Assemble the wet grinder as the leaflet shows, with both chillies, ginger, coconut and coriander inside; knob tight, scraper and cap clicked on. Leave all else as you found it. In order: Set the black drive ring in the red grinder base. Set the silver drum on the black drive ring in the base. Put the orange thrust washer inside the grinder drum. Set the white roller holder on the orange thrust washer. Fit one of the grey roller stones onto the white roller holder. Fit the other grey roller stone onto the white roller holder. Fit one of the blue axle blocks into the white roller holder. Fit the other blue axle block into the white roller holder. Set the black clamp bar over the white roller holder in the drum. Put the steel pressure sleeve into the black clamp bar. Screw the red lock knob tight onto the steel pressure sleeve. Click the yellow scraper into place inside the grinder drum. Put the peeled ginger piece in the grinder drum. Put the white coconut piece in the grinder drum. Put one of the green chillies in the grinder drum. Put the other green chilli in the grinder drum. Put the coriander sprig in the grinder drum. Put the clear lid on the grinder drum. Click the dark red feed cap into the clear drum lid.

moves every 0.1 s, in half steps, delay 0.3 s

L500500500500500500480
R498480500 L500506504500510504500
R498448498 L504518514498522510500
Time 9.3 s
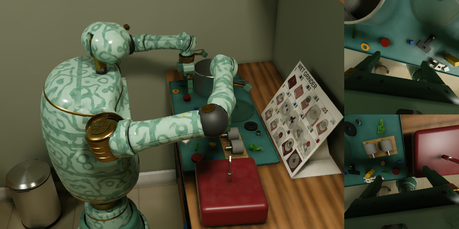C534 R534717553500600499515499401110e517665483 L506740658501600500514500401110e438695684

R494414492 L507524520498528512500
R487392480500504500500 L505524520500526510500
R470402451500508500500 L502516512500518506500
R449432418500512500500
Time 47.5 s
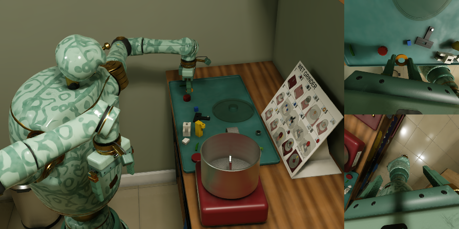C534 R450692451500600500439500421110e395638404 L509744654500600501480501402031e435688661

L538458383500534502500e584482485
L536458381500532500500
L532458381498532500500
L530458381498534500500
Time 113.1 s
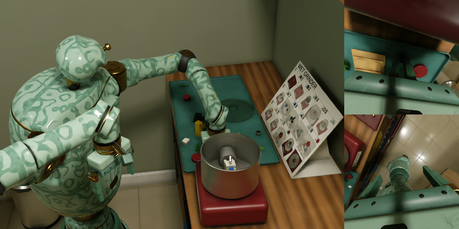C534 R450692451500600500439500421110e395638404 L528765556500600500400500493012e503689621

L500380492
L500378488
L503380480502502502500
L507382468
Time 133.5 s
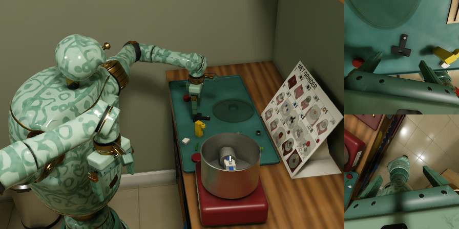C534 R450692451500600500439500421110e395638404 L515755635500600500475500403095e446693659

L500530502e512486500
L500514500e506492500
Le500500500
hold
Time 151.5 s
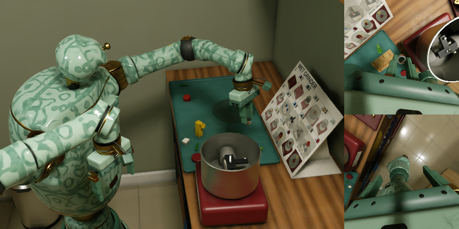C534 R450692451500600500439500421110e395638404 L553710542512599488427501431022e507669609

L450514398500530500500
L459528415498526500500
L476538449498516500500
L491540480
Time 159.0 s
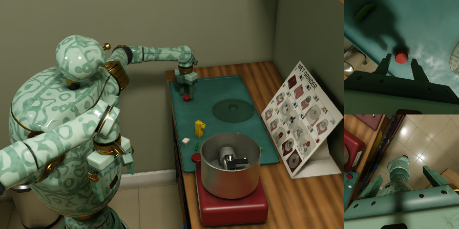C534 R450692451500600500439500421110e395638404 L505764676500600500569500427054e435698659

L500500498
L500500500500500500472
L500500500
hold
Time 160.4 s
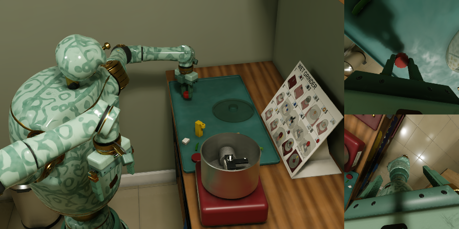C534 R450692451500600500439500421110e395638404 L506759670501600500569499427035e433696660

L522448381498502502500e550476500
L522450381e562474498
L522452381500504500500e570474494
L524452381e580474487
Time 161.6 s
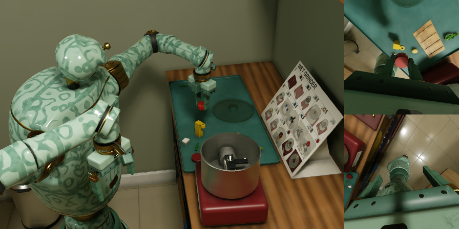C534 R450692451500600500439500421110e395638404 L519728595500600501566501425035e473679651

L524450381
L524450381500502498500
L524452379
L524460377498502498500
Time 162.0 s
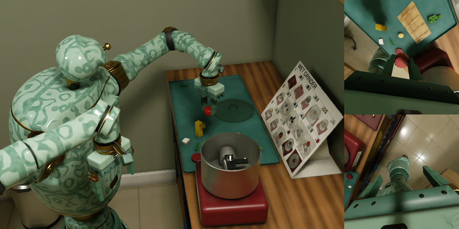C534 R450692451500600500439500421110e395638404 L523718570499600500565501424035e492669635

L524468375498502498500
L524480373498502498500
L524492373498502498500
L522510387498502498500
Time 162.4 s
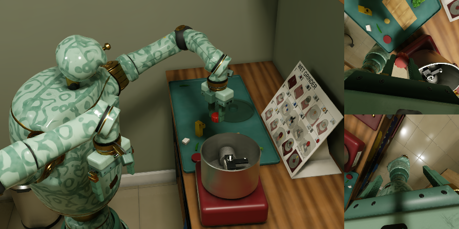C534 R450692451500600500439500421110e395638405 L528709545500600501564501423035e504660613

L519528407498502498500
L512538444
L505540476
L502526496
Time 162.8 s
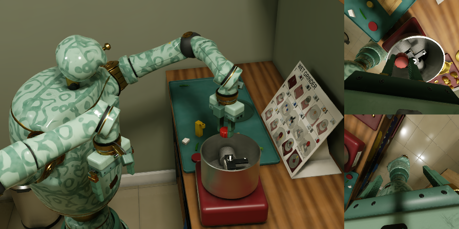C534 R450692451500600500439500421110e395638405 L532707519499600501563501422035e509657588

hold
L500500500
hold
hold
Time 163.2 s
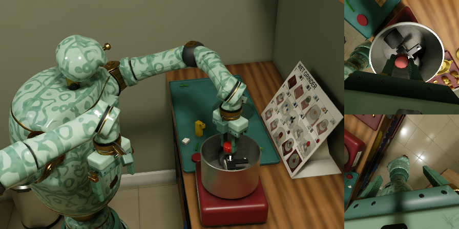C534 R450692451500600500439500421110e395638404 L534715512500600500563500422035e510661581

hold
L502502486
L503504474
L503508476
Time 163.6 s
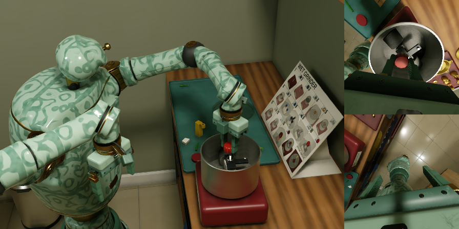C534 R450692451500600500439500421110e395638404 L534715511500600500563500422035e510662581

L502508486
L500510496
L500510500e504516498
L500512500e504516500
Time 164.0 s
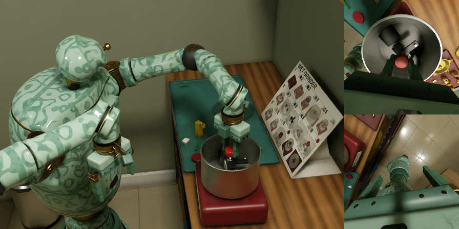C534 R450692451500600500439500421110e395638404 L534716507500600500563500422035e510662577

L500510500
L500508500
hold
hold
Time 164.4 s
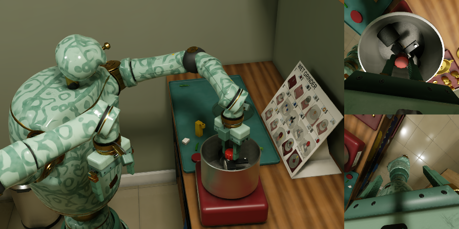C534 R450692451500600500439500421110e395637404 L534718507500600500562500422035e511665576

L500506500500546500500
L500506500500594500500
L500506500498614500500
L500506500498616500500
L500506500498616500500
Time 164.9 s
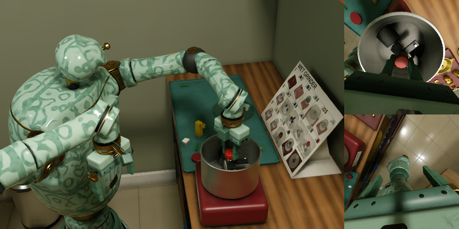C534 R450692451500600500439500421110e395638404 L534718507500600500553500415035e511666576

L500506498498616500500
L500506498498616500500
L500504498498618500500e502546494
L500504498498618500500
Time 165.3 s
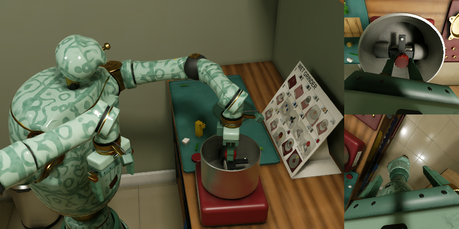C534 R450692451500600500439500421110e395638404 L534718507500600500473500404035e512672576

L500504498498616500500
L500504498498616502500
L500504498498616502500
L500504498498618502500
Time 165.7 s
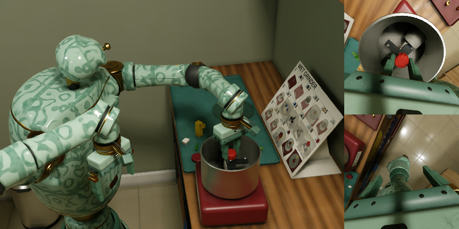C534 R450692451500600500439500421110e395638404 L534718507500600500410500457035e512680575

L500504498498618502500e498516496
L500504498498616502500e500502498
L500504498498616502500e500500502
L500504500498616502500e500502500
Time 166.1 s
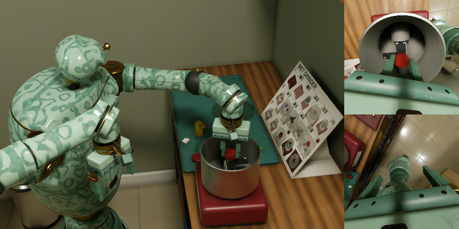C534 R450692451500600500439500421110e395638404 L534718507501600500408501538035e512686573

L500504500500616500500e500502500
L500504500500616500500e500504500
L500504498498616500500e500504498
L500504498498616500500e500504500
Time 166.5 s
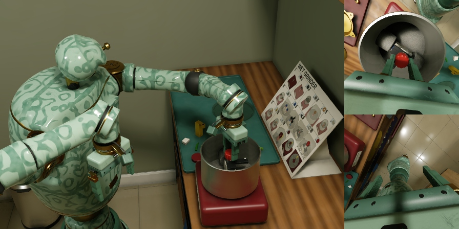C534 R450692451500600500439500421110e395638404 L534718507500600500467500594035e512686573

L500504498498616500500e500504500
L500504498498618500500e500504500
L500504500498618500500e500504500
L500502500498614500500e500506500
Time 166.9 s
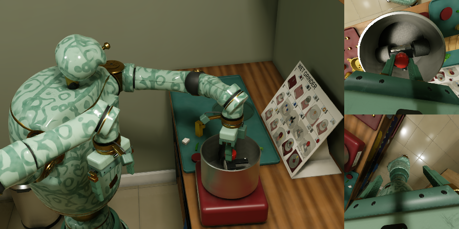C534 R450692451500600500439500421110e395638404 L534719507500600500548500588035e512686573

L500502498498604502510
L500502498498568502500e500510496
L500502500498522500500
L500498502500460500500
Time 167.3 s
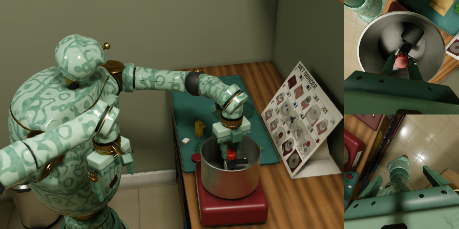C534 R450692451500600500439500421110e395638404 L534719507500600500597500523035e512686573

L498498502500410500500
L498498500500386500500
L498500500500382500500
L500498502500380500500
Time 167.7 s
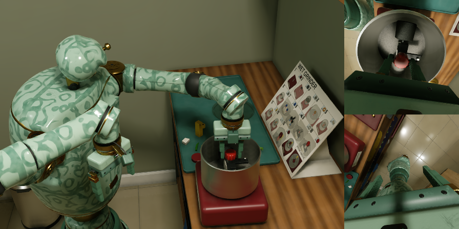C534 R450692451500600500439500421110e395638404 L535719507500600500600500505045e512686573

L500498502500380502500
L498498500500382502500
L500498500502382500500
L500498500502382500500
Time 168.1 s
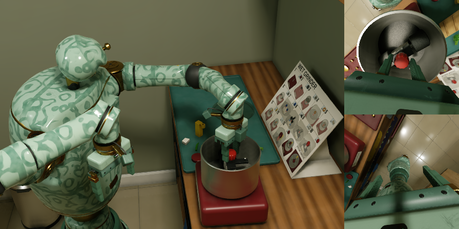C534 R450692451500600500439500421110e395638404 L535719507500600500562500578045e513679575

L498498500500382500500
L498498500500382500500
L500498502500382500500
L500498500500382502500
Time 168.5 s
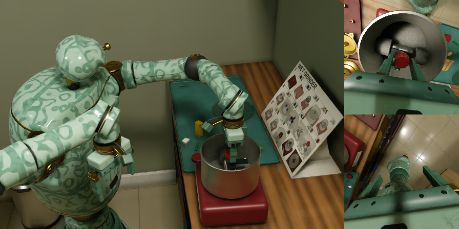C534 R450692451500600500439500421110e395638404 L535719507500600500480500598045e512671576

L498498500500382502500
L500498500502382502500
L498498500502382502500
L498498500502382500500
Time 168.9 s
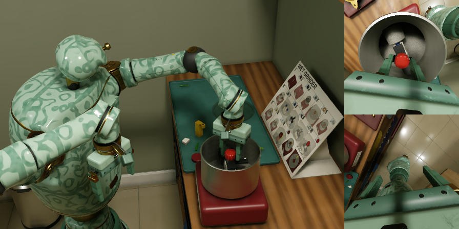C534 R450692451500600500439500421110e395638404 L535719507500600499412500548045e511664576

L500500502502382500500
L500498500500382500500
L500498500500382500500
L498498500500382500500e496488496
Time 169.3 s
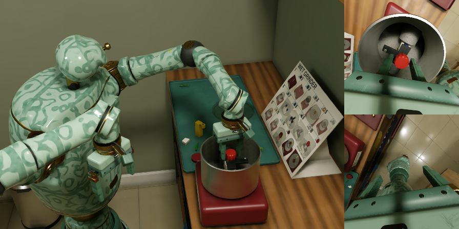C534 R450692451500600500439500421110e395638404 L535719507500600500407500464045e509657575

L498498500500382502500e500500502
L500500502500382502500e502504502
L500500502502382500500e500500498
L498498500502384500500e500500500
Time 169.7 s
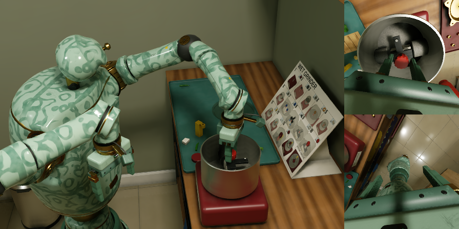C534 R450692451500600500439500421110e395638404 L535719507500600500467500406045e507652573

L498498500500392500480
L500500500500430500500
L500500498500470500500
hold
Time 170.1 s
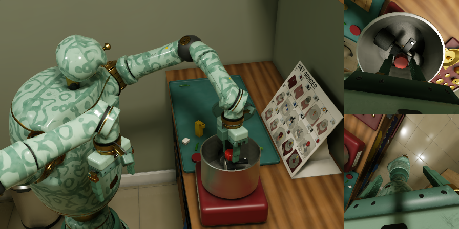C534 R450692451500600500439500421110e395638404 L535719507500600500550500413045e507652573

hold
hold
L500500500500546500500
L500500498498594500500
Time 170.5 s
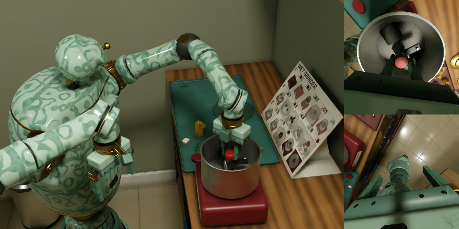C534 R450692451500600500439500421110e395638404 L534719507500600500575500434035e506650573

L500500498498614500500
L500500498498616500500
L500500498498616500500
L500500498498616500500
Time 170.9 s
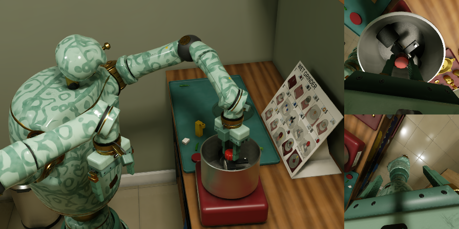C534 R450692451500600500439500421110e395638404 L534719507500600500551500414035e507653574

L500500498498616500500
L500500500496616500500
L500500500496616500500
L500502500496616500500
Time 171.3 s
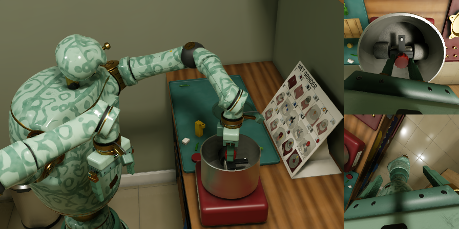C534 R450692451500600500439500421110e395638404 L534719507500600500471500404035e510660575

L500502498498614500500
L500502498498614502500
L500502500498616502500
L500502500498616502500
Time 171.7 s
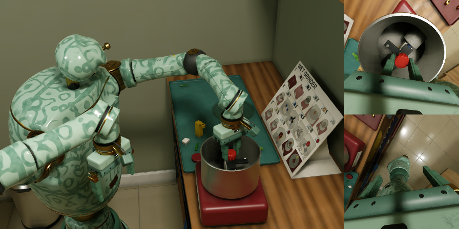C534 R450692451500600500439500421110e395638404 L534719507500600500409500458035e511668576

L500502500498614502500
L500502500498614502500
L500502500498616502500
L500502500498616502500
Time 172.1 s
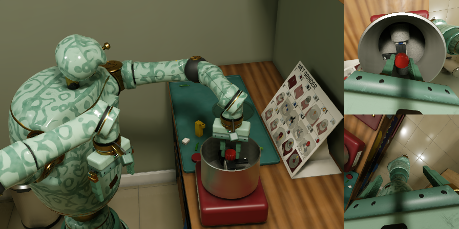C534 R450692451500600500439500421110e395638404 L534719507501600500408500539035e512675576

L500502500498616500500
L500502498500616500500
L500502498500614500500
L500502498498614500500e500514496
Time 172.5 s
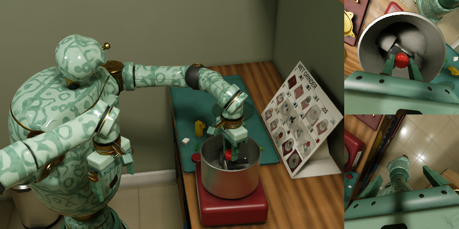C534 R450692451500600500439500421110e395638404 L534719507500600500466500594035e512682575

L500502500498616500500e500506500
L500502500498614500500e500502500
L500502498498612500500e500504500
L500502498498604502510e500500500
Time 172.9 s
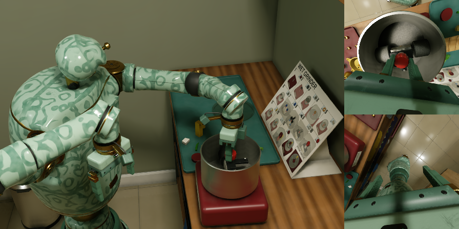C534 R450692451500600500439500421110e395638404 L534719507500600500547500588035e512686573

L500502498498568502500
L500500500498522500500
L498498500500460500500
L500498502500410500500
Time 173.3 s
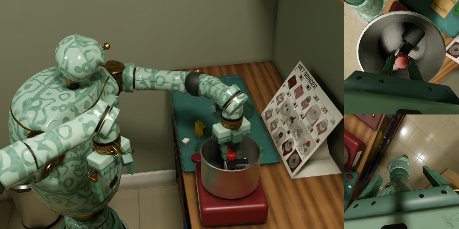C534 R450692451500600500439500421110e395638404 L534719507500600500596500528043e512686573

L500498500500386500500
L500498500500380500500
L500498502500380500500
L498498502500382500500
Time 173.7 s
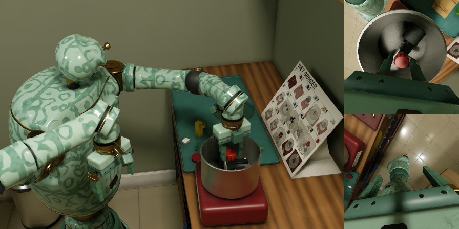C534 R450692451500600500439500421110e395637404 L535719507500600500589500547045e512684574

L498498500500382500500
L500498500500382502500
L500498500500382502500
L498498502502382500500
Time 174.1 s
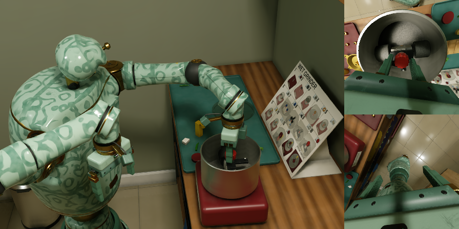C534 R450692451500600500439500421110e395637404 L535719507500600500521500598045e512676576

L498498502502382500500
L500498500500382500500
L500500500500382502500
L498500500500382502500
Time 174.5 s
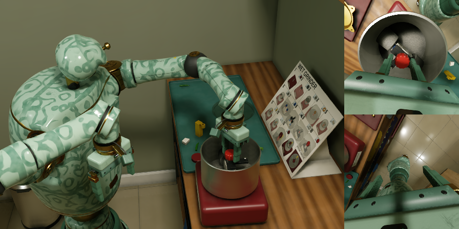C534 R450692451500600500439500421110e395637404 L535719507500600500439500579045e512669576

L498498500502382500500
L498496500502382500500
L500498500500380502500e486458490
L500498500500380502500
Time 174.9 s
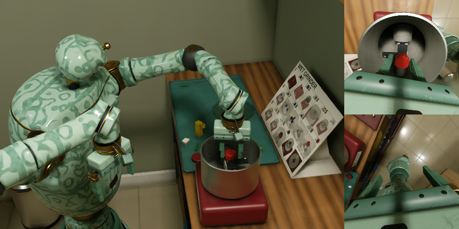C534 R450692451500600500439500421110e395637404 L535720507500600499400500505045e510662576

L500498500500382500500e490474492
L498498500502384500500e496492498
L498498502502382502500e498496498
L500498502500382500500e498494500
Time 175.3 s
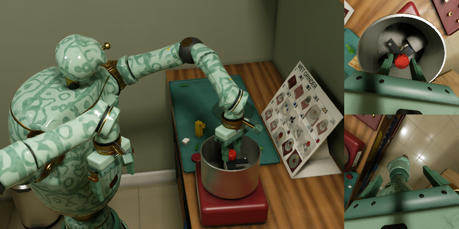C534 R450692451500600500439500421110e395637404 L535719507499600499432499426045e507653574

L500500500500382500500e500500502
L498500500500382500500e504506500
L498500500502384502500
L500498500500394502480
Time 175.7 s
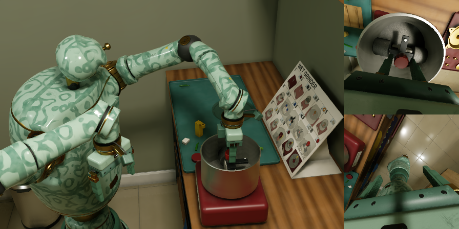C534 R450692451500600500439500421110e395638404 L535719507500600500512500401045e507652574

L500496500500430500500
L502498500500470498500
L502498500500492498500
hold
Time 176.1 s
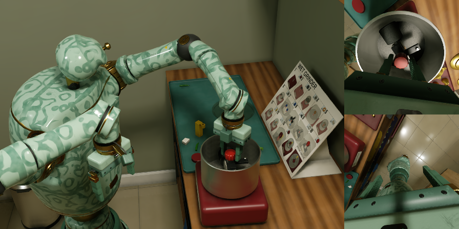C534 R450692451500600500439500421110e395638404 L534719507499600500581501442035e506650573

hold
L500498498500550498500
L500498498498598498500
L500498500498618498500
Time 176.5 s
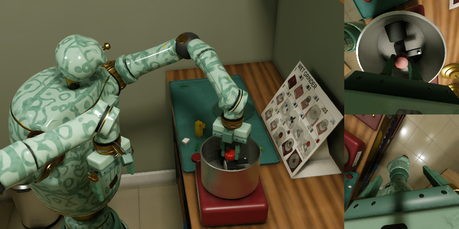C534 R450692451500600500439500421110e395638404 L534719507499600500589500454035e505649572

L500498500498620498500
L500498498498620500500
L500498498496618500500
L500498498496618500500
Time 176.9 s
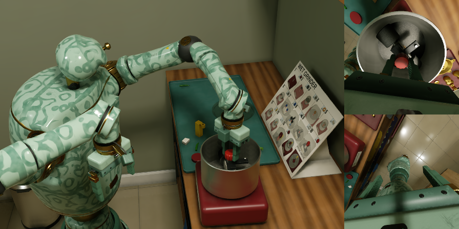C534 R450692451500600500439500421110e395638404 L534719507500600500552500414035e507654574

L500498498496620500500
L500498498496618500500
L500498498496618500500
L500498498496618502500
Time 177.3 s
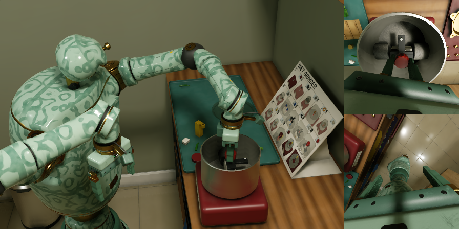C534 R450692451500600500439500421110e395638404 L534719507500600501468501405035e510661575

L500498498496618502500
L500498498496618502500
L500500500498618502500
L500500500498618502500
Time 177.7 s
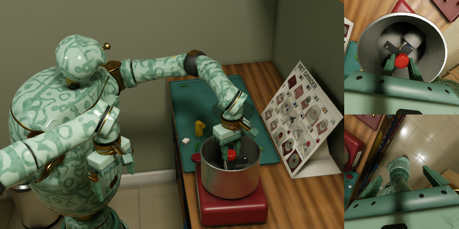C534 R450692451500600500439500421110e395638404 L534719507501600501407501463035e512669576

L500500500498618502500
L500500498498620502500
L500500498500620502500
L500500498500618500500
